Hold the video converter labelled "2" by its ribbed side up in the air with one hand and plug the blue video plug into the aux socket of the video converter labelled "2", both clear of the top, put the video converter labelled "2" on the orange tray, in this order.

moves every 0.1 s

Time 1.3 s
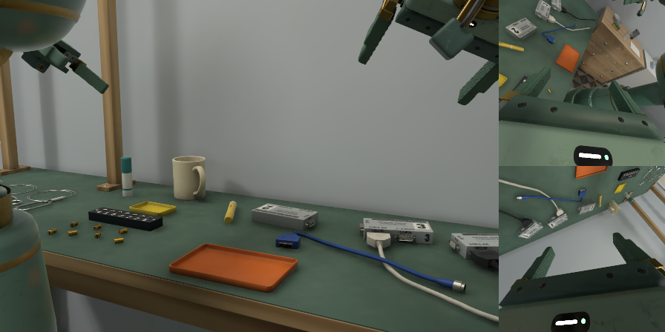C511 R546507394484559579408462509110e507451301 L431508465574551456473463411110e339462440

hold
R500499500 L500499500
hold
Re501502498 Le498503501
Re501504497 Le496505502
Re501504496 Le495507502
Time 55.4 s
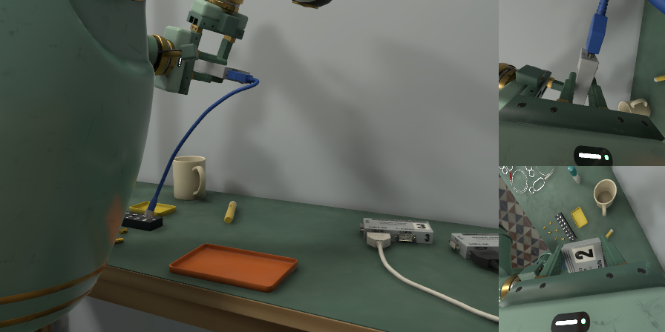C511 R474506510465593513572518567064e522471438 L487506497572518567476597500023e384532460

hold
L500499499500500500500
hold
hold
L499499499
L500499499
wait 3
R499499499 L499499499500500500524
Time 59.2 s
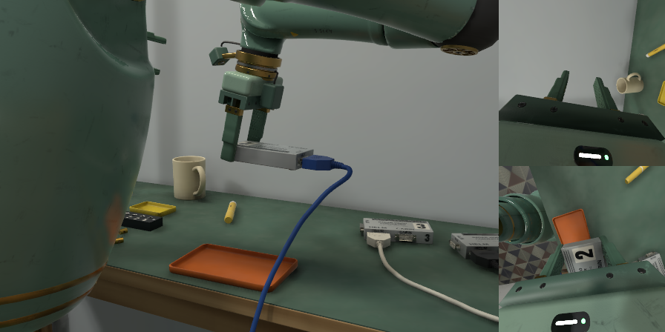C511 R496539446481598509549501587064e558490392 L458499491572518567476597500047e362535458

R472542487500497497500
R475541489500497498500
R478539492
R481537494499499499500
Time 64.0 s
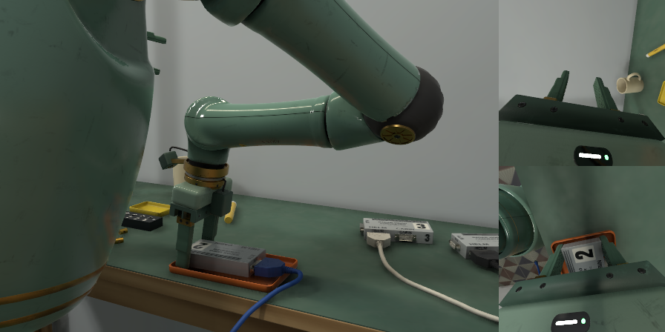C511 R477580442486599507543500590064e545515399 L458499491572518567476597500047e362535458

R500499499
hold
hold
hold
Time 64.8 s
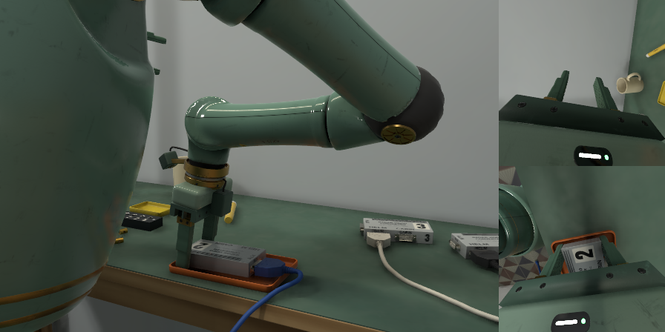C511 R477580442486599507543500590064e545515399 L458499491572518567476597500047e362535458

hold
hold
hold
hold
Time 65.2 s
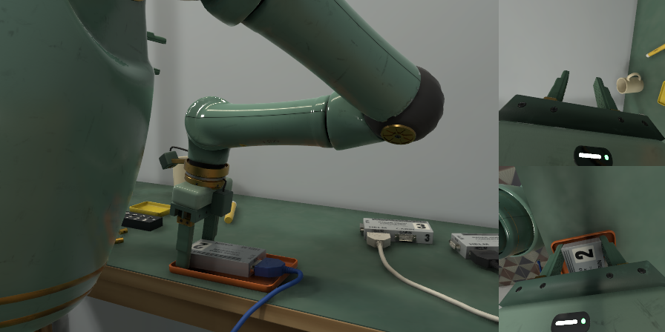C511 R477580442486599507543500590064e545515399 L458499491572518567476597500047e362535458

hold
hold
hold
hold
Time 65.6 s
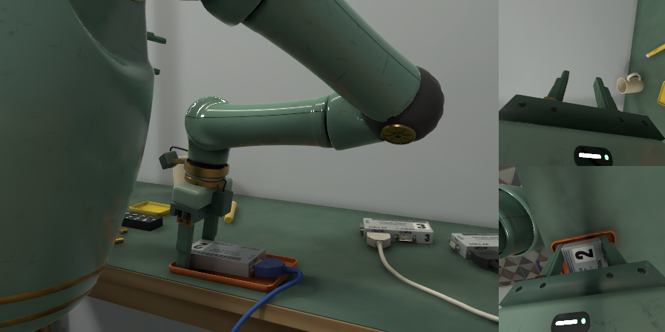C511 R477580442486599507543500590064e545515399 L458499491572518567476597500047e362535458

hold
R500500500500500500515
hold
hold
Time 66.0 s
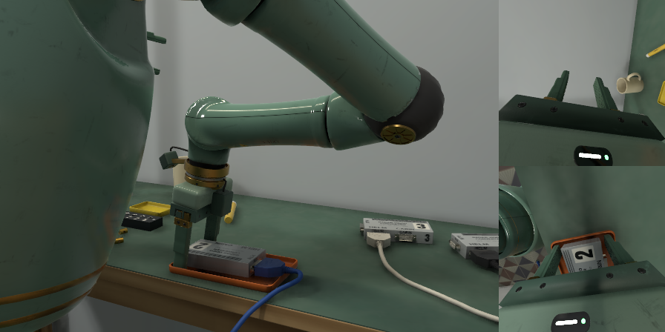C511 R477580442485599507543500590079e545515399 L458499491572518567476597500047e362535458

hold
R500498499
R501489498
R503478498
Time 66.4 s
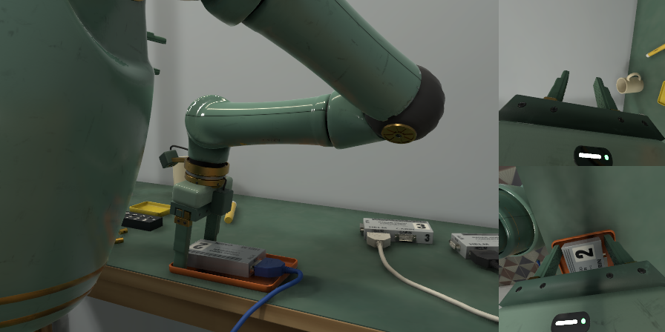C511 R478579442485599507543500590079e545514399 L458499491572518567476597500047e362535458

R504466498
R504458498
R503455498500500500500
R502458499
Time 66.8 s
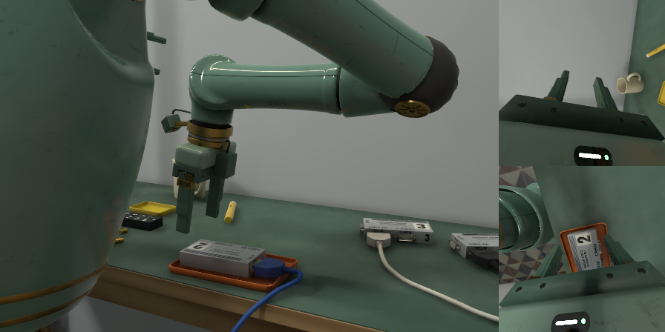C511 R479563441485599508543499590079e549505400 L458499491572518567476597500047e362535458

R501468499
R501479499
R501489500
R500496500
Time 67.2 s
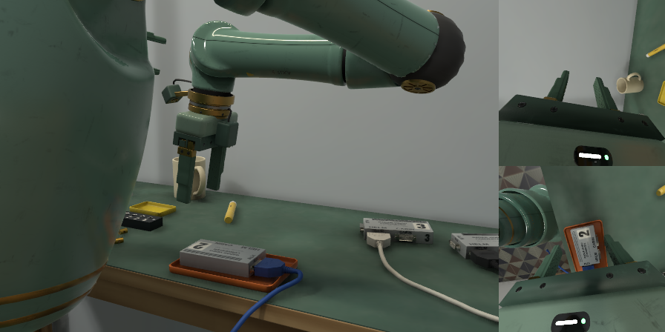C511 R480553441485599508543499590079e551499402 L458499491572518567476597500047e362535458

hold
hold
hold
hold
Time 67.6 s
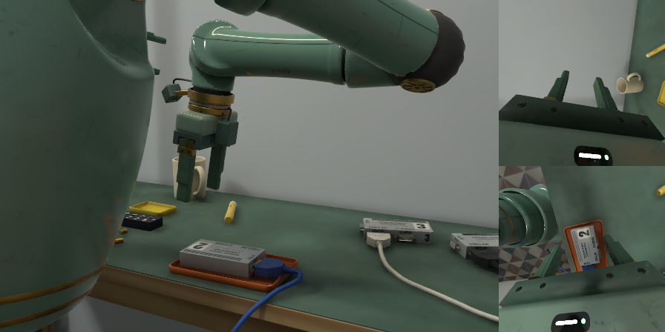C511 R480553441485599507543500590079e551499403 L458499491572518567476597500047e362535458

hold
hold
hold
hold
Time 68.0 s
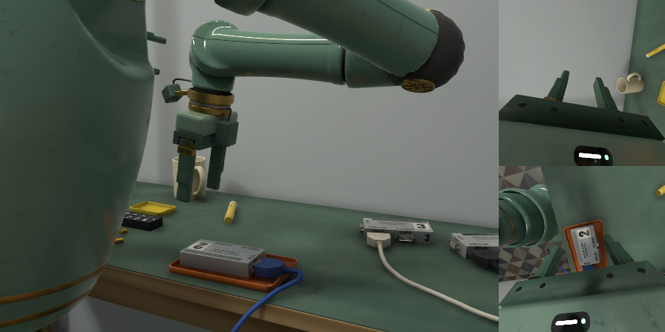C511 R480553441485599507543500590079e551499403 L458499491572518567476597500047e362535458

done
